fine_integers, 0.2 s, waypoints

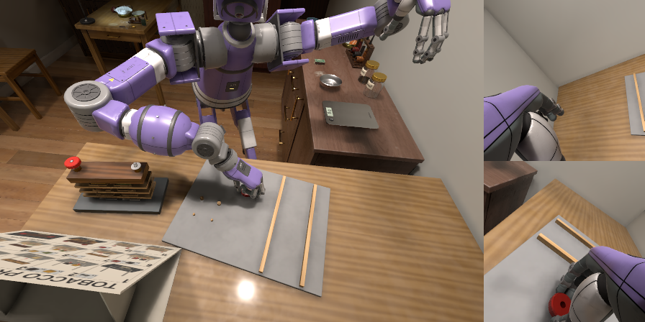R 482 -77 847, 0 0 -100, 53 85 0, 29, tips 15 24 125, 24 68 126, 6 67 126, -10 41 66. L 419 300 1215, 0 0 -100, -100 0 0, 96, tips 15 12 123, 21 -106 124, 4 -106 125, -13 -107 122. Base. Camera 837 -228 1438, -61 22 -76, 29 96 4
48214,-7688,84680,-8729,-30170,24,2870,1470,2365,12506,2384,6758,12582,624,6712,12588,-990,4053,6555,41889,30012,121488,-22228,22193,3,9600,1506,1200,12308,2107,-10566,12423,399,-10620,12530,-1252,-10688,12155,0,0,0

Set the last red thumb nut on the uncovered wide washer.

48150,-7766,84780,-8727,-30168,30,1252,1570,3665,12206,2284,6258,12482,624,6312,12387,-990,4053,6255,41895,30010,121486,-22228,22194,4,9600,1506,1200,12308,2107,-10566,12423,399,-10620,12530,-1252,-10688,12155,-17,-4,0
